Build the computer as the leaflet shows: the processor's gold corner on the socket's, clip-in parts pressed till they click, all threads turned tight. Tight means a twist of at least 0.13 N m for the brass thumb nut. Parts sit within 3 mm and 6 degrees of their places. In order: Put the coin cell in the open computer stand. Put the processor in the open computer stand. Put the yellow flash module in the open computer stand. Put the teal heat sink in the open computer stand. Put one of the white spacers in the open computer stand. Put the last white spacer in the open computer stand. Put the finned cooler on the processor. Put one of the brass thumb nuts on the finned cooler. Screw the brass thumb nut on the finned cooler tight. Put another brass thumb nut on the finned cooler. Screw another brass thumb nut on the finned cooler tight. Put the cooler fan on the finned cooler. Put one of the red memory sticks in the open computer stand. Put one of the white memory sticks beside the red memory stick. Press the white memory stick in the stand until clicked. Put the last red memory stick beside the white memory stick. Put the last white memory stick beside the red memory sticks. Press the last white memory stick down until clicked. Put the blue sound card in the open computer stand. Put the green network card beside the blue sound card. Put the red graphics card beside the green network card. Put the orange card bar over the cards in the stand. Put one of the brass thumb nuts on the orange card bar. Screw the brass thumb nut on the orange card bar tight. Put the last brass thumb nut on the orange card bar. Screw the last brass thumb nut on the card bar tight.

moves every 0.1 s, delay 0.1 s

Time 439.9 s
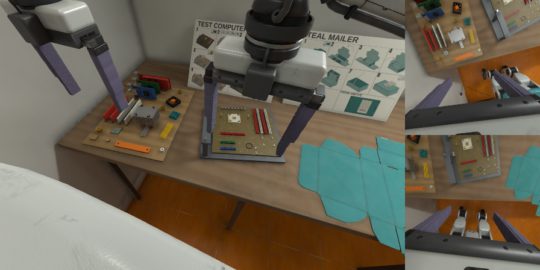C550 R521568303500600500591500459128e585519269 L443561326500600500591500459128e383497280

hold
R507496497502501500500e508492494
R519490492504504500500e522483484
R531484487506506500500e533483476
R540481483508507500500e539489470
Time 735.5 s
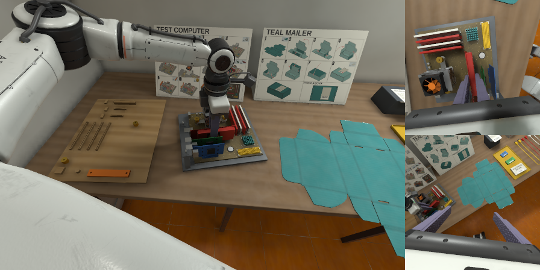C550 R580538277515591540570519431128e625511212 L510615347500600500514500401017e440530327

L501496501e501498500
Le502498500
hold
hold
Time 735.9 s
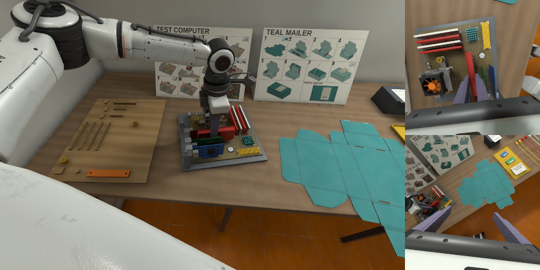C550 R580538277515591540570519431128e625511212 L510615347500600500514500401017e439529327

L501497501500501500510
L501497501500501500507
hold
hold
hold
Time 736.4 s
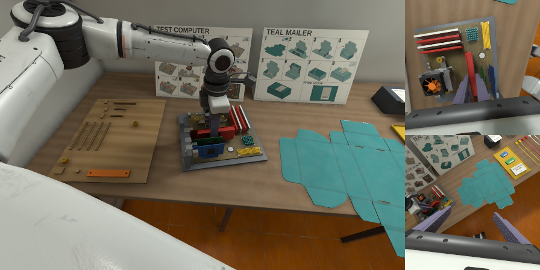C550 R580538277515591540570519431128e625511212 L510614347500600501513500401027e439529327

L500500499
L500498499
L499484499
L494470498
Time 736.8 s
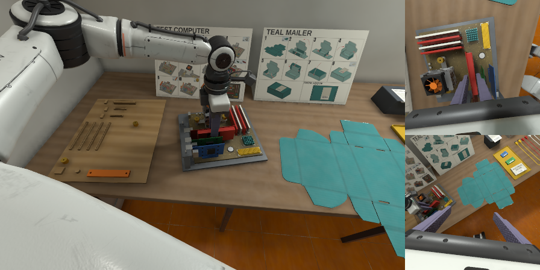C550 R580538277515591540570519431128e625511212 L510611347500600500513500401024e439528327

L475469491500501500500
L457476484500502500512e454485491
L453486483500502500500e451489488
L458494484499502500500
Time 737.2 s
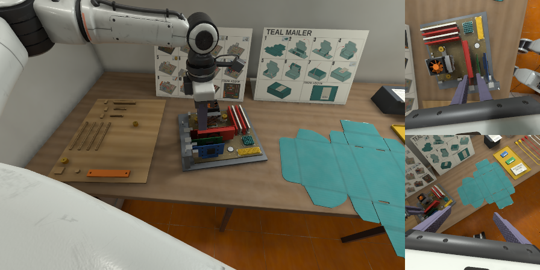C550 R580538277515591540570519431128e625511212 L495601342501600501511501401033e423522324

L458499484499502501500
L454501483499503501500
L450501482499503501500
L447502481499503501500
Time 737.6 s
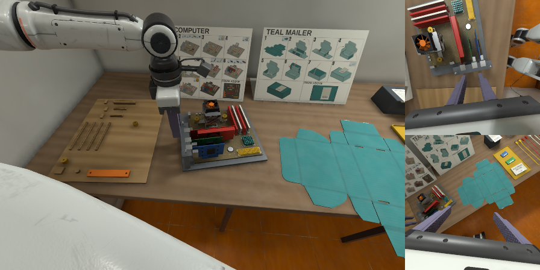C550 R580538277515591540570519431128e625511212 L478600336501600501507501400036e408523318

L445504480500503501500
L445504479500503500500
L448505481
L452507483499502501500
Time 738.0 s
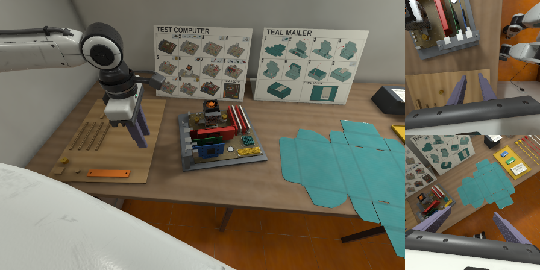C550 R580538277515591540570519431128e625511212 L452602327501600501503501400036e382531298

L457509484499503501500
L461511485
L464515487500502501500
L467519488500502501500e487514464
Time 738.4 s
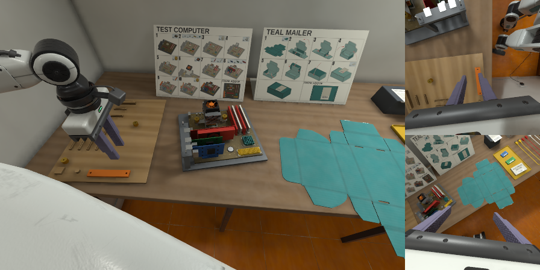C550 R580538277515591540570519431128e625511212 L434607320501600501499501400036e371538279

L471526490e490513468
L476531492500501501500e493510474
L484532494
L493528498
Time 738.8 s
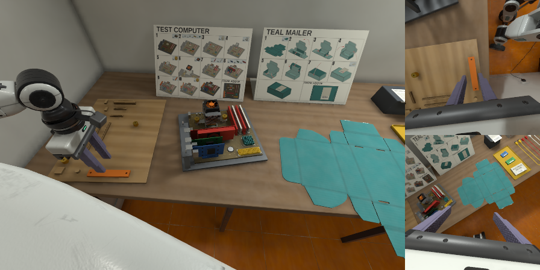C550 R580538277515591540570519431128e625511212 L424620317500600500498500400036e367542268

L498517499500500500500
L500505500
hold
hold
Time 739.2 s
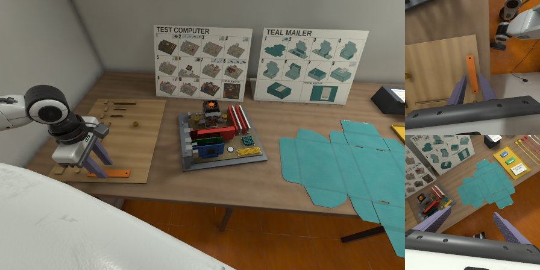C550 R580539277515591540570519431128e625511212 L423624316500600500497500400036e367542268

L500507500
L500514500
L499515500499500500500
L500512500
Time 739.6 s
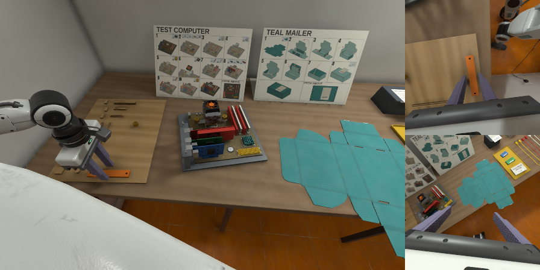C550 R580538277515591540570519431128e625511212 L423629316500600500498500400036e368541270

L500507500
hold
L500500500
L500500500500500500492
hold
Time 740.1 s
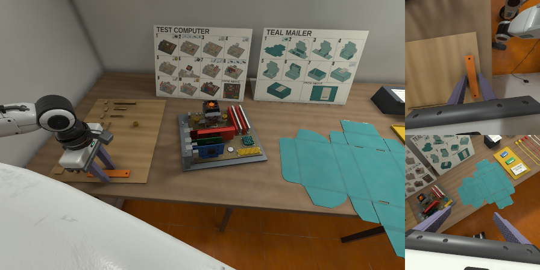C550 R580538277515591540570519431128e625511212 L423630316500600499498499400036e368541271

hold
L500500500500500500492
hold
L500500500500500500492
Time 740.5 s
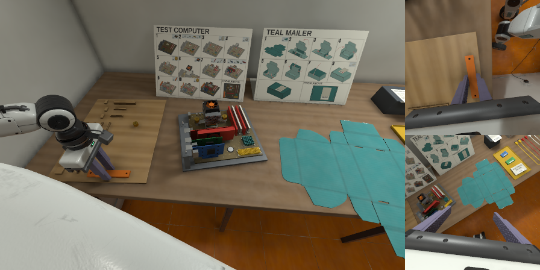C550 R580539277515591540570519431128e625511212 L423630316500600499498499400023e368541271

hold
L500500500500500500492
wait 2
L500498500
L501487501
L501478500
L500483500
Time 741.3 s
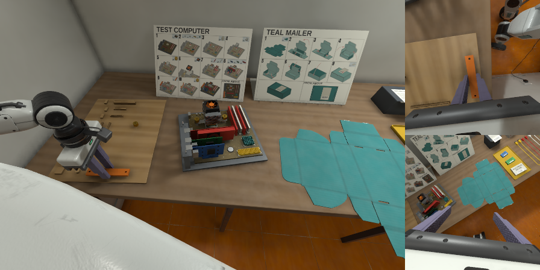C550 R580539277515591540570519431128e625511212 L423625316500600500498500400023e367541269

hold
hold
L500500500
L501497500
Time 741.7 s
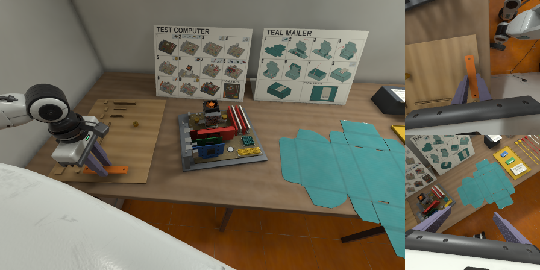C550 R580539277515591540570519431128e625511212 L423624316500600499497499400023e367541269

L506486502501495500500
L513476504500489500500
L522475507500483500500
L531479510500476500500
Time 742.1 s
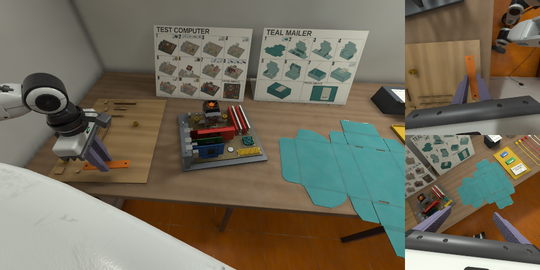C550 R580538277515591540570519431128e625511212 L427617318500600500509500400023e368541271

L539483513500469500500
L545484515500464499500
L548484516500462499500
L549484516500461499500e535480547
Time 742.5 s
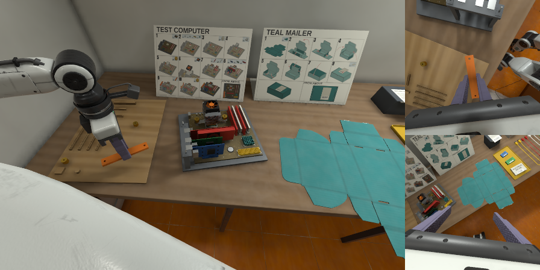C550 R580538277515591540570518431128e625511212 L447608324500600500559500420023e379533294

L549484516500461499500e537478542
L548484516500461500500e540480538
L548484515500461499500e543482533
L546485515501462499500e541483527
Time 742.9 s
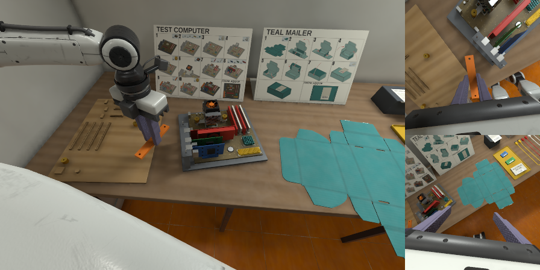C550 R580538277515591540570518431128e625511212 L469601331499600500594500466023e397524312

L540488514501467499500
L533493511500473499500
L525503508500480499500
L517510506500486500500
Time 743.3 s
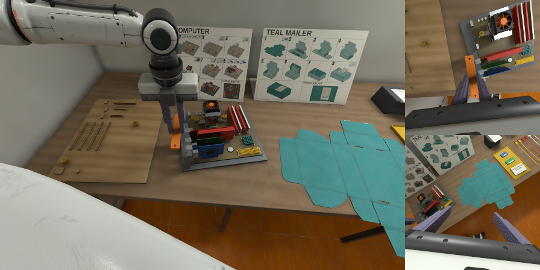C550 R580538277515591540570518431128e625511212 L484599336500600500600500507023e411520319

L509508503500492500500
L503503501
hold
hold
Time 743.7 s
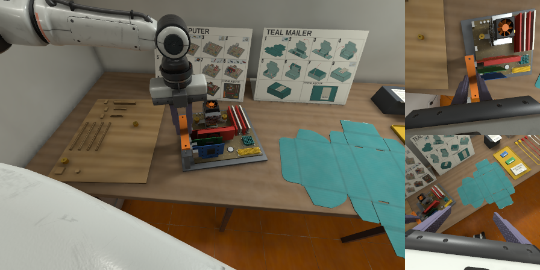C550 R580538277515591540570519431128e625511212 L486601336500600500599500514023e414521320

hold
hold
L499504500
L499509501
L499510501
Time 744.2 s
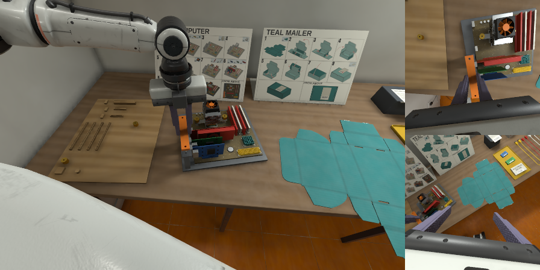C550 R580538277515591540570519431128e625511212 L486602336500600500599500514023e414521320

L500509500
L500508500501500499500
L500508500
L500508500500500500500
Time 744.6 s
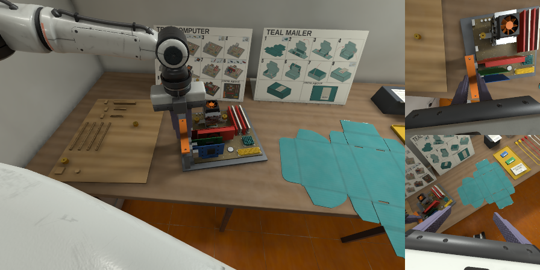C550 R580538277515591540570519431128e625511212 L486606337500600501599500514023e413523321

L501508500
hold
L500501500
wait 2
L500501500500500500510
L500501500500500500507
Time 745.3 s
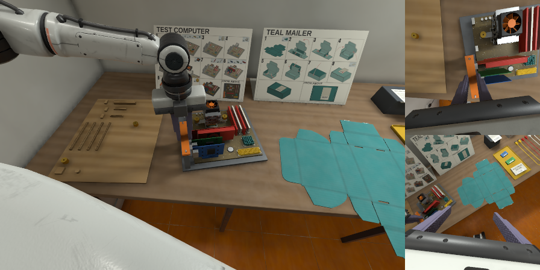C550 R580538277515591540570519431128e625511212 L486608337500600500599500514023e414524321

hold
hold
L499492500e498493498
L498478501e496487496
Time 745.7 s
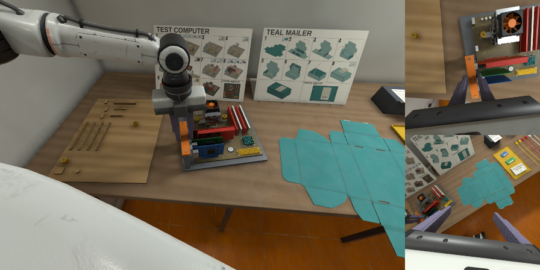C550 R580538277515591540570519431128e625511212 L486607336500600500599500514030e414523321

L493468504500499500500
L485466509
L475473516500498500500
L465483522500496500500
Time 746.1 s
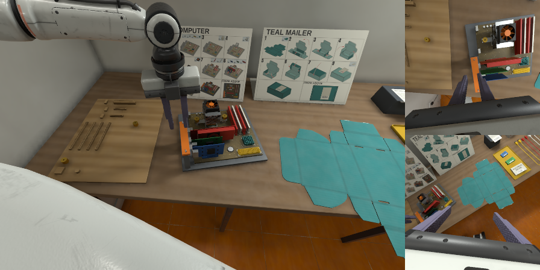C550 R580538277515591540570519431128e625511212 L479594341500600501599499515030e408519317

L457492527500496500500
L453497530500496500500e475505485
L451500531500495501500e478506486
L450501531500495501500e482507488
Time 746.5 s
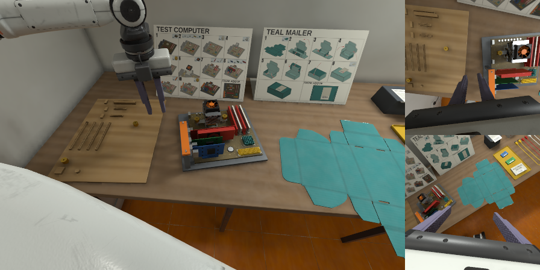C550 R580538277515591540570519431128e625511212 L462592351501600500598499521030e399521313

L451501531500496501500e486506490
L453503530500496501500e489504491
L459508526501496501500
L468515520501496500500
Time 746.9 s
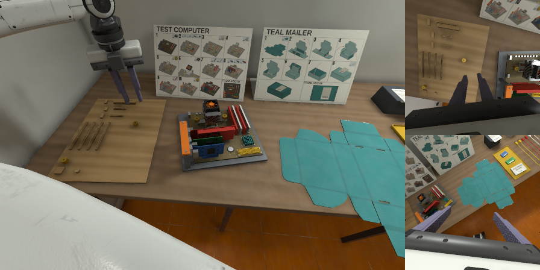C550 R580538277515591540570519431128e625511212 L441593365500600500596500528030e393524308

L478523514
L485531510
L492537506501499501500
L497541502
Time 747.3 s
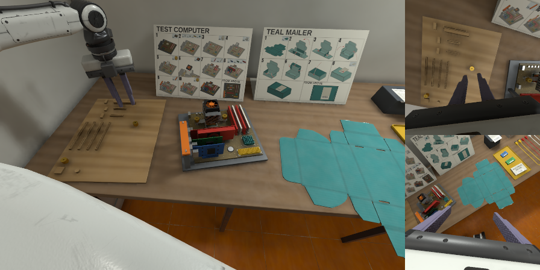C550 R580538277515591540570519431128e625511212 L432606371500600500595499531030e391528308

L500540500
L500534500500500500500e505507505
L500523501e504502503
L501510500
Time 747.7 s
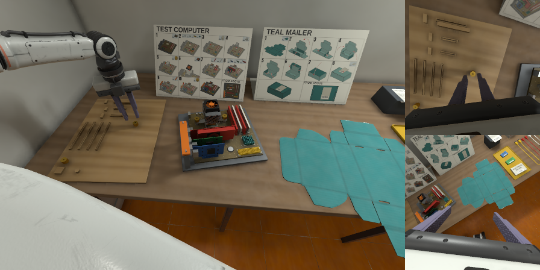C550 R580538277515591540570519431128e625511212 L432621371500600500595500531030e393532310

hold
hold
hold
L500508502
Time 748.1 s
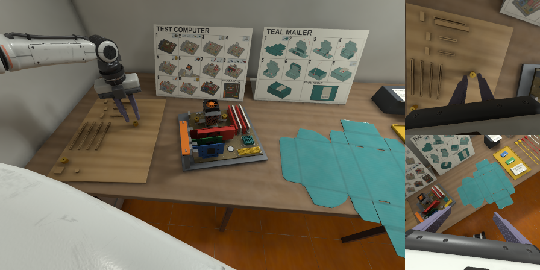C550 R580538277515591540570519431128e625511212 L432621371500600500595500531030e393531310

L500517503
L500520502
L501517501
L500510500
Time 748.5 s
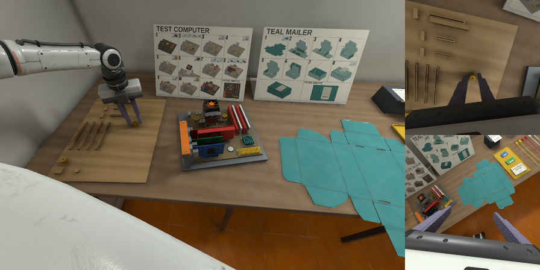C550 R580538277515591540570519431128e625511212 L432628371500600500595500531030e395534312

L500503500
hold
L500500500500500500494
hold
hold
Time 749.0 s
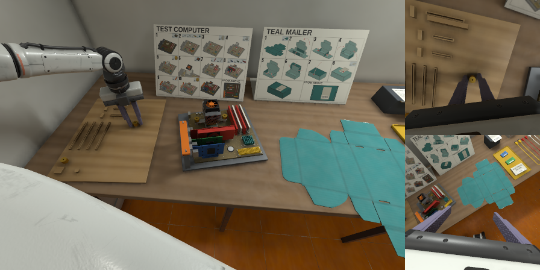C550 R580538277515591540570519431128e625511212 L432629371500600500595500531030e396534312

hold
L500500500500500500494
hold
L500500500500500500494
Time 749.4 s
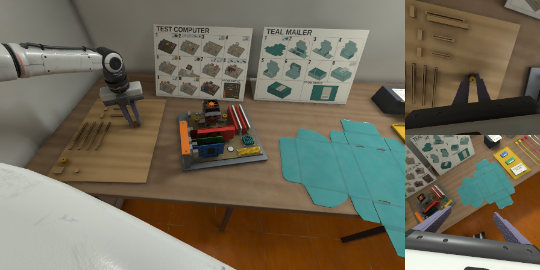C550 R580538277515591540570519431128e625511212 L432629371500600500595500531018e396534312

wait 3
L500497500
L500487500
L500478500
L500483499
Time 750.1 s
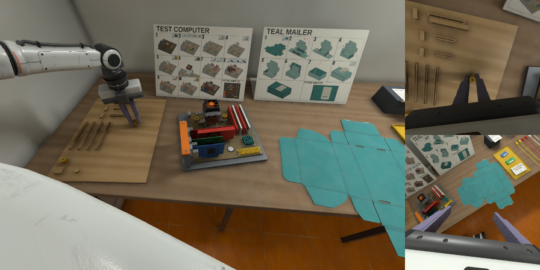C550 R580538277515591540570519431128e625511212 L432624371500600500595500531018e394533311

hold
hold
L500500501
L502497498
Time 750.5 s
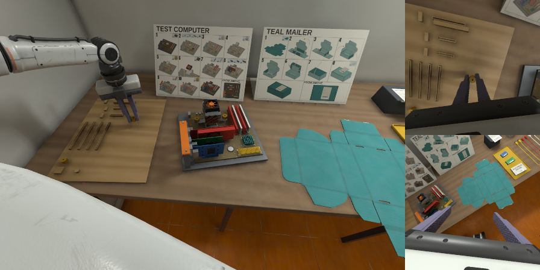C550 R580538277515591540570519431128e625511212 L432623371500600500595500531018e394533310

L514483488500497500500
L526470478500495500500
L529472475500495500500e497489497
L527482476499495500500e500490499
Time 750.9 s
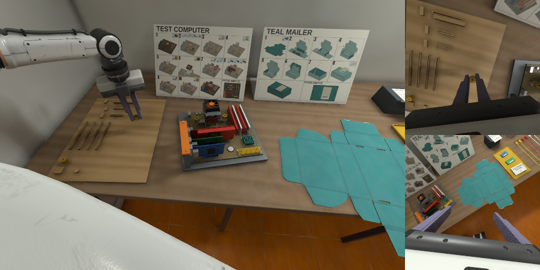C550 R580538277515591540570519431128e625511212 L441614364500600501593500536018e392530309

L528487475499495500500
L531487473499495500500
L535485470499494500500
L537485467499493500500
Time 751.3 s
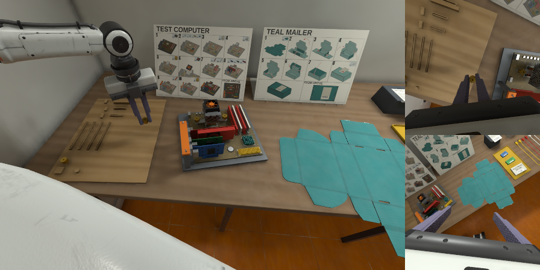C550 R580538277515591540570518431128e625511212 L455607352500600500590500544018e394527310

L538486467500493500500
L538486467500493499500e517488510
L536488469499494499500
L533490472499494499500
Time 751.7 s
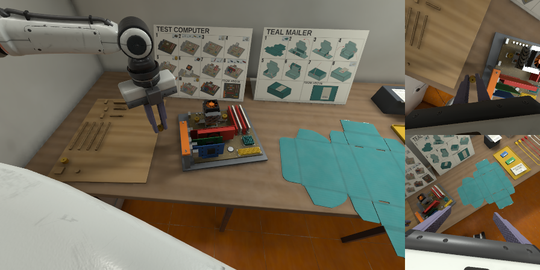C550 R580538277515591540570518431128e625511212 L471601338500600501585500553018e400522314

L529492475499495500500
L526494477499495500500
L528499475500495499500
L529504475500495499500e524493510
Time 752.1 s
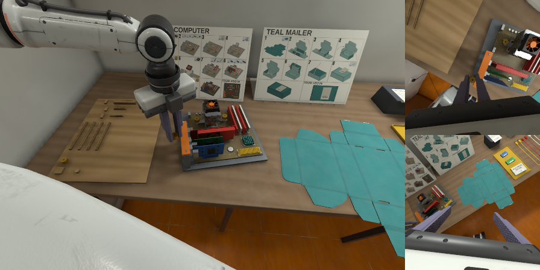C550 R580538277515591540570518431128e625511212 L483599327500600500581500559018e409520318

L519504484
L507502495
hold
L499500500
